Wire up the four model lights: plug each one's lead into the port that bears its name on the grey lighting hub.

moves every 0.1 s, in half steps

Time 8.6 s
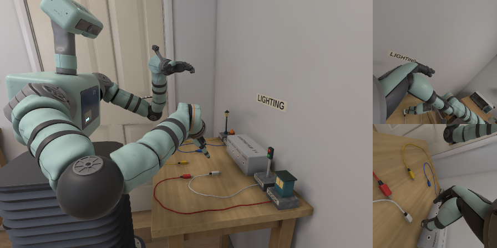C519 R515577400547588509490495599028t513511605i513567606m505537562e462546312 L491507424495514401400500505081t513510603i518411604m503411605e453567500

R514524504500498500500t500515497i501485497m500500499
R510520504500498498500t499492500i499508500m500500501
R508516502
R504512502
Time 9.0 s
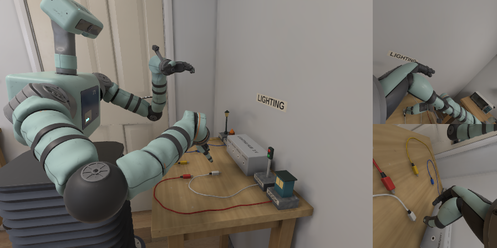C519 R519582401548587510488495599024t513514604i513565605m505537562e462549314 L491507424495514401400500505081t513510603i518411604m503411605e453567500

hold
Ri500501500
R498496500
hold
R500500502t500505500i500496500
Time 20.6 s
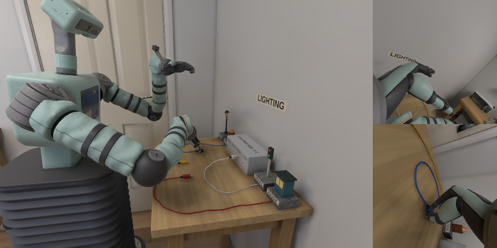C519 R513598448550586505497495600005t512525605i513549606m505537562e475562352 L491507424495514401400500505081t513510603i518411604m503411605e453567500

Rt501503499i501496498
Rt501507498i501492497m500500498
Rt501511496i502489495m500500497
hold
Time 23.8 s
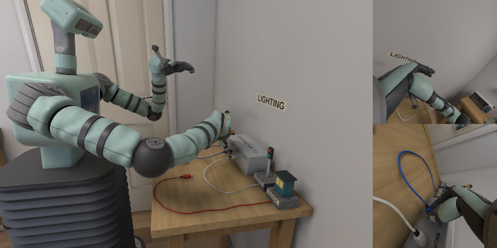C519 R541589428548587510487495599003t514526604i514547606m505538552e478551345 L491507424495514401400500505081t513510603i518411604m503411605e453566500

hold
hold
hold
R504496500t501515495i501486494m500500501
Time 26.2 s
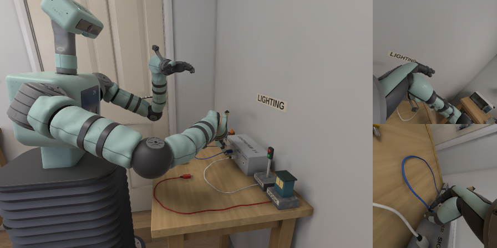C519 R538590428549587507487499599008t517524604i514551606m505538553e478551344 L491507424495514401400500505081t513510603i518411604m503411605e453566500

Rt498502501i499502500m500500502
Rt497503501m500499506
Rt497502501m500499504
Rt497502500i500496500m500499507
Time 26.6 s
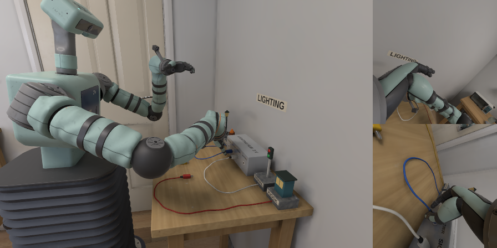C519 R537591428549587506487500599007t515525605i513553605m506537557e478551343 L491507424495514401400500505081t513510603i518411604m503411605e453566500

R498494500t498505500i500495500m500500505
R498494500500498500500t499506500i500494500
R498494500i501494500
Rt500506500i501494500
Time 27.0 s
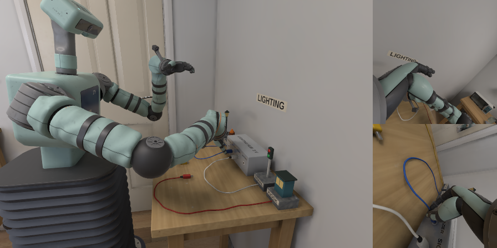C519 R537590428549587507486500599000t513529605i513548606m506537562e478551344 L491507424495514401400500505081t513510603i518411604m503411605e453566500

Rt500502499i501495499
R500498500t500506498i501495498
Rt500509497i501493497m500500497
Rt499507498i500496498
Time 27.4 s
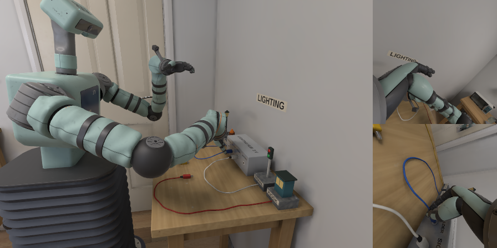C519 R537590428549587507486500599000t514530605i514546606m506537562e478551344 L491507424495514401400500505081t513510603i518411604m503411605e453566500

Rt500508498i501494498
R498496502t500508497i501493497m500500497
Rt500511496i502490496
R502498502t500513495i502487495m500500497
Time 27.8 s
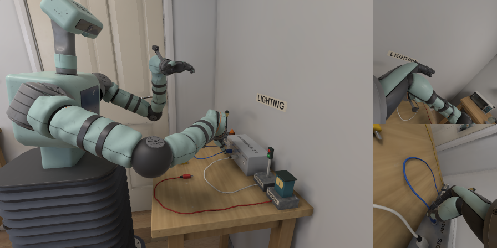C519 R537590428549587507486500599000t514531605i514546605m506537558e478551344 L491507424495514401400500505081t513510603i518411604m503411605e453566500

R506498500t500512496i502489496m500500497
R506496500t500513495i502487495
R506494500t499515495i502486495m500500498
R508494500m500500498
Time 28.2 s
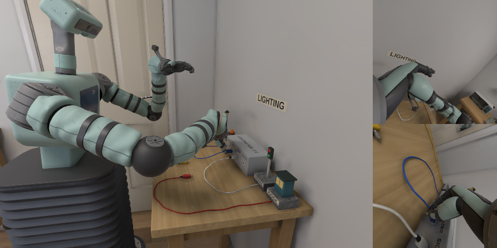C519 R538590428548587507486500599000t515531604i514545605m506537555e478550344 L491507424495514401400500505081t513510603i518411604m503411605e453567500

R510496498
R516498498i503486494m500501498
R522500498
R522502498
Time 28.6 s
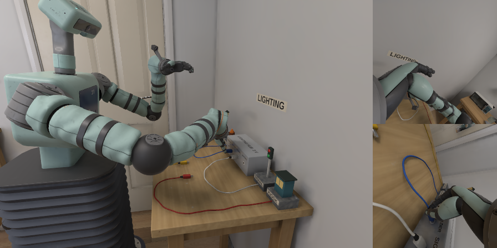C519 R538589428548587507486500599000t518532605i516546606m506538553e479550346 L491507424495514401400500505081t513510603i518411604m503411605e453567500

hold
hold
hold
R510500498
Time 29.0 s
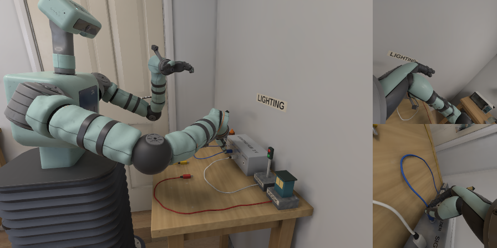C519 R539589428548587507486500599000t521533605i519546606m506538552e479550346 L491507424495514401400500505081t513510603i518411604m503411605e453567500

R506500496
R502500496
R498500496
R498500496
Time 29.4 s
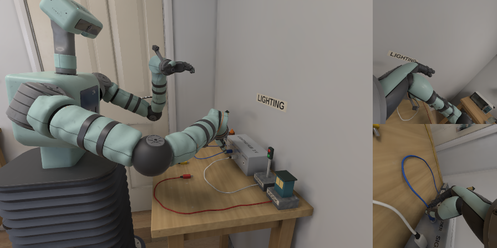C519 R539589428548587507486500599000t519533605i519546606m506538552e479550345 L491507424495514401400500505081t513510603i518411604m503411605e453567500

R502498498
R512498498
R520500498
R520500500
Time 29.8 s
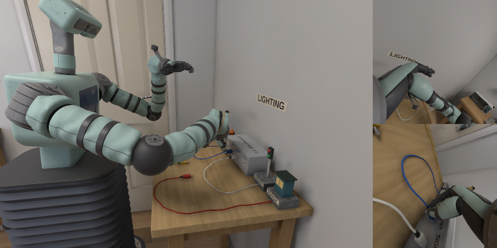C519 R540589427548587507486500599000t519533605i519547606m506538552e479550345 L490507424495514401400500505081t513510603i518411604m503411605e453567500

R518500500
hold
hold
R504498500t495513495
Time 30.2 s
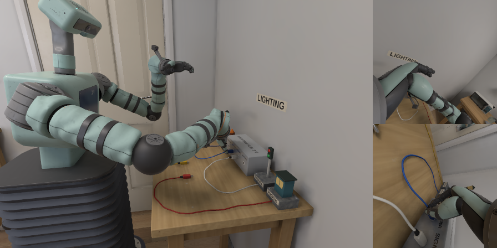C519 R540589427548587507486500599000t519533605i519547606m506538552e479550346 L491507423495514401400500505081t513510603i518411604m503411605e453567500

R496496502t494505497i496492496m500499502
R494494502t494489500i495507499m500498506
R492488500t495479500i496521500m500500507
R488476498t496478500i498524500m500500508
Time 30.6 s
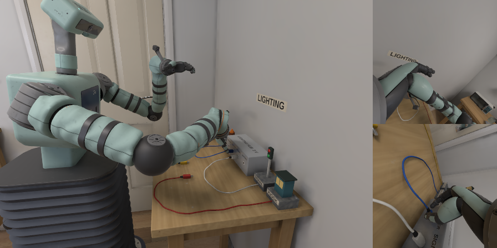C519 R539588427549587507486500599014t514520605i514558606m506537558e479550344 L492507424495514401400500505081t513510603i518411604m503411605e453567500

R478466496t498483499i498519499
R458458494t499493499i498507499
R438456492502500500500t500498500i499501500
R422462490502502502500
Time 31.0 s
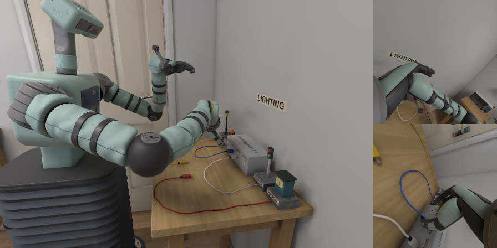C519 R529579426549587507487499599031t513509604i512569605m506537562e478546338 L491507424495514401400500505081t513510603i518411604m503411605e453566500

R410472488502502504500
R402484488504502504500
R400492488
R400500488502500504500
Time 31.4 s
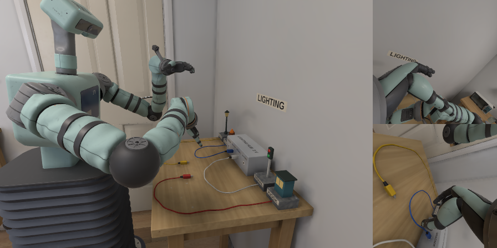C519 R508576423548587508488497599031t513509604i513569605m506537562e474545328 L491507424495514401400500505081t513510603i518411604m503411605e453567500

R402510490502500504500
R416518492502502504500
R432522492502502504500
R456522496
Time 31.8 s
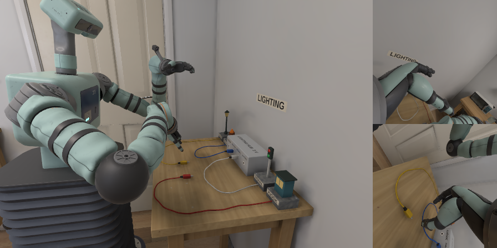C519 R491581421546588509489495599031t513509604i513569605m506537562e469549323 L491507424495514401400500505081t513510603i518411604m503411605e453567500

R476520498
R488512500
hold
hold
hold
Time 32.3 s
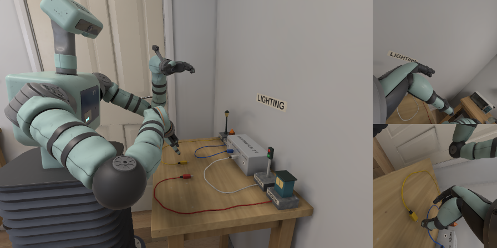C519 R489583421546588509489495599031t513509604i513569605m506537562e468551322 L491507424495514401400500505081t513510603i518411604m503411605e453567500

R504516500500498502500t500506500i500495500
R510534498
R512540500502498500500i500495500
R512540500500496500500t500504500i500495500
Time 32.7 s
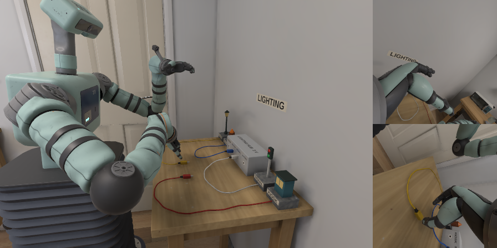C519 R491589421545589510488495599024t513514605i513565605m506537562e466555322 L491507424495514401400500505081t513510603i518411604m503411605e453567500

R510536500t500504500i500495500
R506528502t500504500i500495500
R502518502t500504500i500495500
R502510500t500504500i500494500
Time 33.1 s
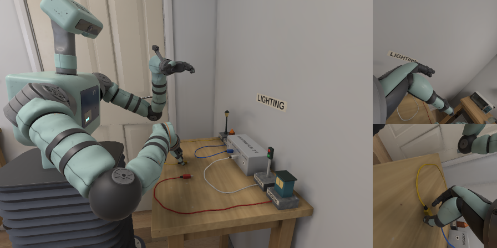C519 R493597421544589511487495599018t513518605i513559605m506537562e465558323 L491507424495514401400500505081t513510603i518411604m503411605e453566500

Rt500504500i500494500
Rt499504500i500494500
R498498502t500505500i501494500
Rt500505500i501494500
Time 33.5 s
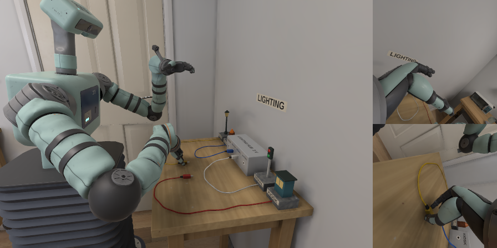C519 R494598421544589511487495599009t512523605i513552606m506537562e465558323 L491507424495514401400500505081t513510603i518411604m503411605e453567500

Rt501505500i501494500
Rt500505500i500494500
Rt500502499i500497499
Rt501506498i501494497m500500499
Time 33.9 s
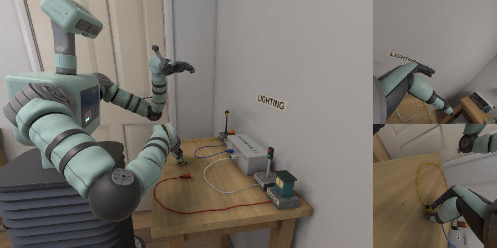C519 R494598421544589511487495599004t512525605i513548606m506537562e465558323 L491507424495514401400500505081t513510603i518411604m503411605e453567500

R498498500t501510497i502491496m500500497
Rt501507498i501495498
R498494500t501505499i501496499m500500497
R500482500m500500497
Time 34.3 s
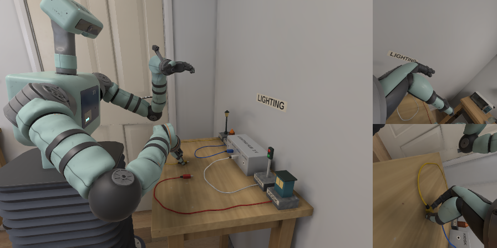C519 R494598421544589511487495599004t512526604i514548605m506537559e465558323 L491507424495514401400500505081t513510603i518411604m503411605e453567500

R504468496
R518452488
R536442476
R556446466500500502500
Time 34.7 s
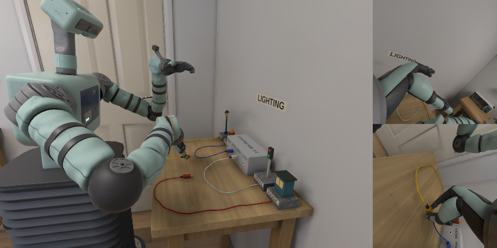C519 R498588418544589510487495599004t513526604i514548606m506537557e467550320 L491507424495514401400500505081t513510603i518411604m503411605e453567500

R572456458
R580468456
R584482456t500505499i500494498m500500499
R586496458t501507498i501493497
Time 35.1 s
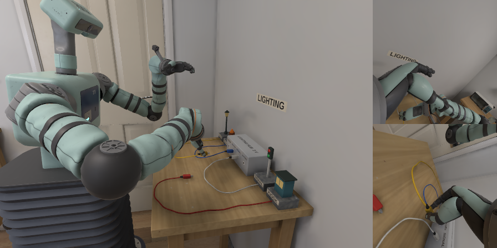C519 R516582409543590511487495599004t513526604i514548606m506537557e468541317 L491507424495514401400500505081t513510603i518411604m503411605e453567500

R586506462t501508498i501492497m500500498
R574518472t501509498i501492497m500500498
R558526482500500498500t501510497i501491497m500500498
R540526494i501490497m500500498
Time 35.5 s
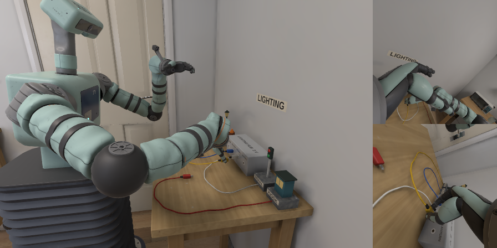C519 R533586402543590511486494599003t513526604i513547605m506537555e470544321 L491507424495514401400500505081t513510603i518411604m503411605e453566500

R524518500m500501498
R508508502i502490496
Rt500506498i501493497
Rt501504499i501496498m500500501
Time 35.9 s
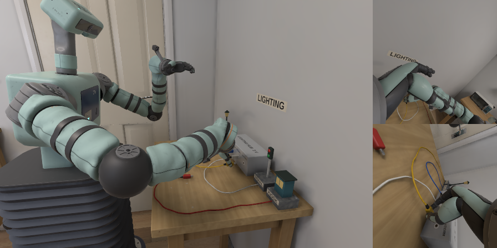C519 R536589402544589511486494599004t513526604i514547605m506538553e471546323 L491507424495514401400500505081t513510603i518411604m503411605e453566500

Rm500499502
R500498500
R508498502t500505499m500499502
R516498504498500502500
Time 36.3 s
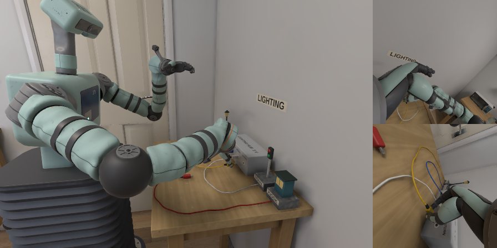C519 R537589402544589511487494599004t513526604i514547605m506537555e471547324 L491507424495514401400500505081t513510603i518411604m503411605e453566500

R520498504
R522500504
R518498504
R514496504
